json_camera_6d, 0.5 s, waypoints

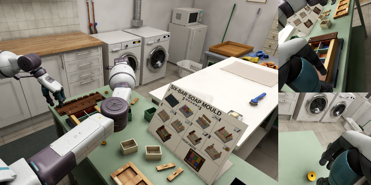R -114 -47 1346, -4 85 52, 18 -50 84, 30, tips 21 33 153, 34 83 155, 9 83 154. L -453 64 1007, -4 85 52, -97 -16 18, 15, tips 22 -33 153, 23 -82 155, 9 -54 93. Base. Camera 728, 4 -86 -52
{"right": {"position": [-0.114, -0.047, 1.346], "rotation": [-0.982, -0.132, 0.136, 0.184, -0.503, 0.844], "gripper": 0.030, "thumb": [0.021, 0.033, 0.153], "index": [0.034, 0.083, 0.155], "middle": [0.009, 0.083, 0.154]}, "left": {"position": [-0.453, 0.064, 1.007], "rotation": [-0.238, 0.496, -0.835, -0.970, -0.158, 0.183], "gripper": 0.015, "thumb": [0.022, -0.033, 0.153], "index": [0.023, -0.082, 0.155], "middle": [0.009, -0.054, 0.093]}, "base": [0.000, 0.000, 0.000]}

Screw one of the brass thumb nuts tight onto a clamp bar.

{"right": {"position": [-0.129, -0.006, 1.373], "rotation": [-0.980, -0.136, 0.143, 0.193, -0.502, 0.843], "gripper": 0.019, "thumb": [0.021, 0.038, 0.153], "index": [0.034, 0.075, 0.155], "middle": [0.009, 0.076, 0.154]}, "left": {"position": [-0.453, 0.064, 1.008], "rotation": [-0.238, 0.496, -0.835, -0.970, -0.158, 0.183], "gripper": 0.015, "thumb": [0.022, -0.033, 0.153], "index": [0.023, -0.082, 0.155], "middle": [0.009, -0.054, 0.093]}, "base": [0.000, 0.000, 0.000]}
